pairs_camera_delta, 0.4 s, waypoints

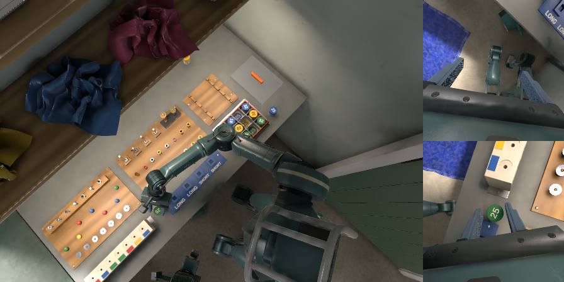R -226 288 1136, -13 71 70, -97 -24 6, 44. L -79 438 934, 1 22 98, 38 -90 20, 110. Base. Camera 1239, 0 -23 -97

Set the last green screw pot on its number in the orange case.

R: position x=+0 y=+4 z=+15 rotation rx=+0.5 ry=-0.1 rz=+0.0 grip=-14 | L: position x=+0 y=+0 z=+0
